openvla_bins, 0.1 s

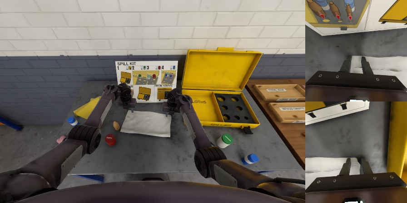R 120 95 820, 0 62 78, 99 9 -6, 32. L -165 64 845, 0 62 78, 99 12 -10, 32. Base. Head 0 52. Camera 716, 0 -62 -78

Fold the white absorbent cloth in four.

128 128 128 128 128 128 74 128 128 128 128 127 128 74 128 128 128 128 128
